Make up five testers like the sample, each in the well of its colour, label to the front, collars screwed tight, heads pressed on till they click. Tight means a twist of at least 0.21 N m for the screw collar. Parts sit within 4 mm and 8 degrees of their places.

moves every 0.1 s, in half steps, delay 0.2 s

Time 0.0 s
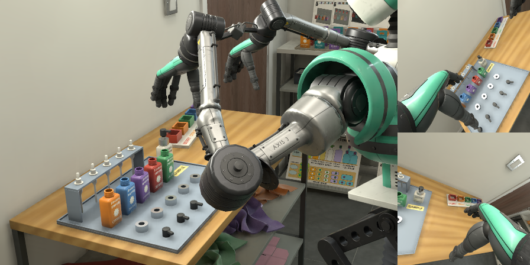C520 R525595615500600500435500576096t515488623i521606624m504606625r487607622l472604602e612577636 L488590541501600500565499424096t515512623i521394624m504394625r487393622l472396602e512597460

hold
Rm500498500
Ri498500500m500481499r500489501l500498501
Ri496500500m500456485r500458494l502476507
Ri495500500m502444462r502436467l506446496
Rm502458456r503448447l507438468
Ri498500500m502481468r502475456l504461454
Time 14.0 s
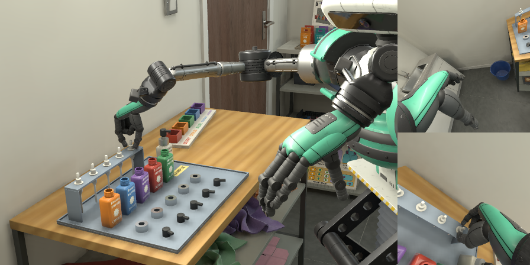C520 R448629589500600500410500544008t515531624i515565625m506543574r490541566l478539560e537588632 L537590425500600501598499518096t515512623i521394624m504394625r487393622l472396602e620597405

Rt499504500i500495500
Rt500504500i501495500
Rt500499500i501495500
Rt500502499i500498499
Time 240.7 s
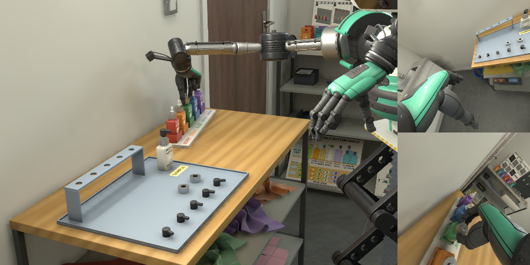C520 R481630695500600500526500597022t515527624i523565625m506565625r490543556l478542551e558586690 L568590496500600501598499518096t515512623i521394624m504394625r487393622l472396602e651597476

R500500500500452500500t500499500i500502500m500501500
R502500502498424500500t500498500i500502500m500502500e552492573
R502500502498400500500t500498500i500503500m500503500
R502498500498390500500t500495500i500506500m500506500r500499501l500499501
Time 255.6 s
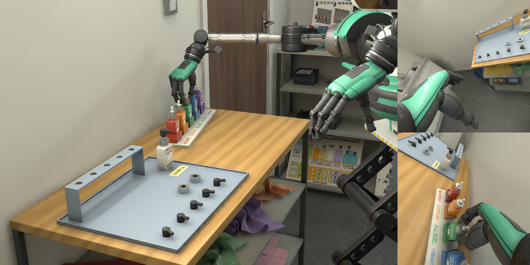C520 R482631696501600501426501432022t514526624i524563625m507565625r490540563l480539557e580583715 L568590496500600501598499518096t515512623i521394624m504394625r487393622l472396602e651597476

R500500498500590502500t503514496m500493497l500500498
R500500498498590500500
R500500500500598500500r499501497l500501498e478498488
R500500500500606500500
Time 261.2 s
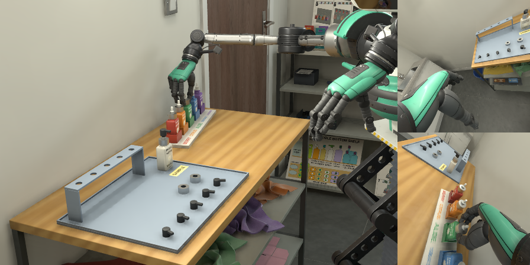C520 R481631696501600501434501425022t515527624i524565625m506565625r490540563l479539557e575585711 L568590496500600501598499518096t515512623i521394624m504394625r487393622l472396602e651597476

R500500498500590502500r500500497l500500498
R498498498500590502500r500500497l500500498
R500498498500590502500l500500498
R500498498500596500500r500501497l500501498
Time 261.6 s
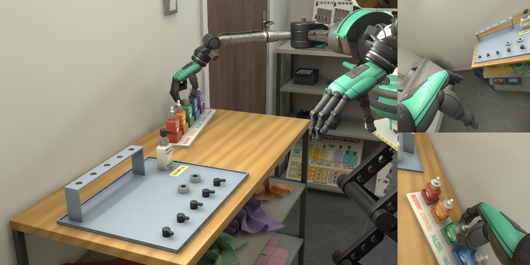C520 R481631696501600500401501483022t515528624i524564625m506565625r490540560l479540554e587581719 L568590496500600501598499518096t515512623i521394624m504394625r487393622l472396602e651597477

R498500498500606500500e458504476
R498500498502612500500
R498498500504612501500r499501499l500501499
R498498500502612498500
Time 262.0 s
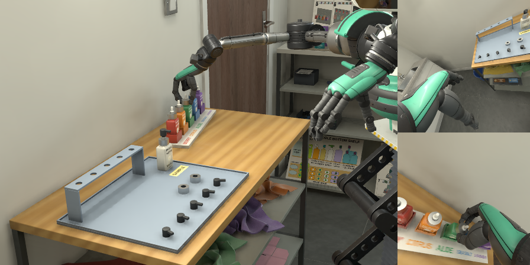C520 R482631696500600499416501554022t515527624i524564625m506564625r490541557l479540552e583582717 L568590497500600501598499518096t515512623i521394624m504394625r487393622l472396602e651597476

R498498500502614498500
R500498498502614498500r500501499e419504410
R500498498502610498500
R502498498502576498500
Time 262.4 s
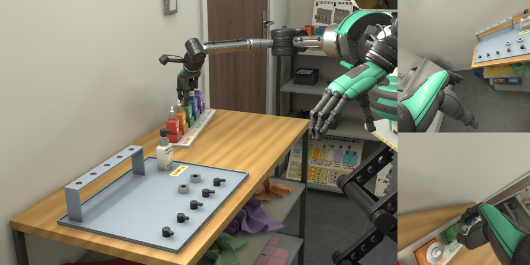C520 R481631696500600499482501598022t515527624i524564625m506564625r490542557l478541551e568585705 L568590496500600501598500518096t515512623i521394624m504394625r487393622l472396602e651597476

R503500496500532498500
hold
hold
hold
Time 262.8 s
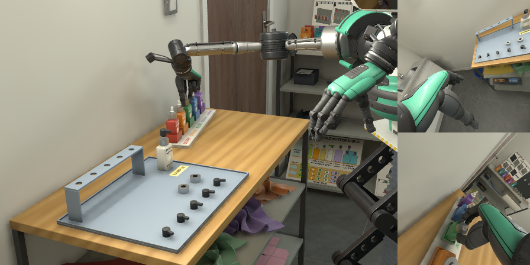C520 R481631695500600500526500597022t515527624i524564625m506564625r490543556l478541551e558585691 L568590496500600501598499518096t515512623i521394624m504394625r487393622l472396602e651597476

Rt502511497i499495499m500494498
R500498500500494500500t501505499i500498500m500497499
R500498500500476500500t500499500i500501500m500501500
R502500500500454500500t500499500
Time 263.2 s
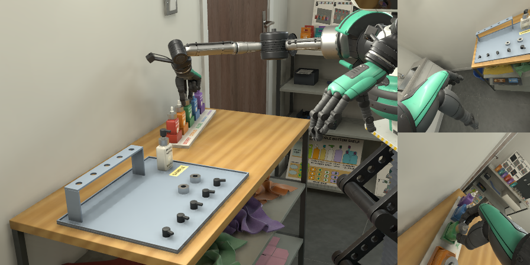C520 R481631695500600500525500597022t515527624i524565625m506565625r490543556l478541551e558585690 L568590496500600501598499518096t515512623i521394624m504394625r487393622l472396602e651597476

R502500502500428500500t500498500i500502500m500502500
R502500500500408500500t499498500i500502500m500502500
R502498500500400500500t499496500i500505500m500505500r500500501e567486576
R502498500498398500500t500495500i500505500m500506500r500498503l501498503
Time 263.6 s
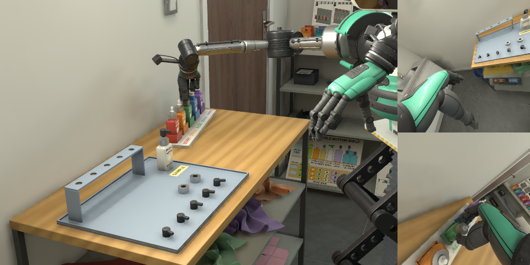C520 R481631696500600500485500599026t515525624i524566625m506567626r490543556l478541551e564585699 L568590496500600501598499518096t515512623i521394624m504394625r487393622l472396602e651597476

R502498500498398500500i500504500r500498506l500498505
R502500500498398500500t500498500i500503500m501502500r500499504l500499504
R500500500498398500500r500500503l500500502
R500498500498398502500r500500502l500500502
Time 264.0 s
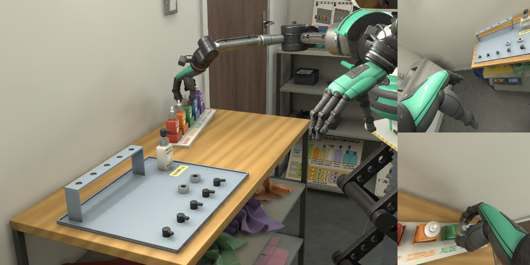C520 R481631695501600501421500562036t515520624i524572625m506573626r490540560l478539555e578583714 L568590496500600501598499518096t515512623i521394624m504394625r487393622l472396602e651597476

R500498502498404502500
R499498504498410502500r500500502
R498498502498436502500r500500502l501500502
R498498502498472502500r500500502
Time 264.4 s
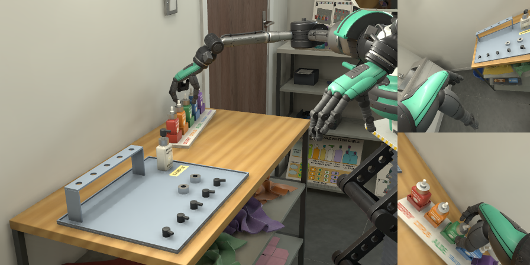C520 R482631695501600501400501494038t515520624i524573625m507573626r490541563l478539557e587581719 L568590496500600501598499518096t515512623i521394624m504394625r487393622l472396602e651597476

Rr500500502
Rl500500501
Rt500501500m500498500
Rt500505500i500496501m500494500
R502500502
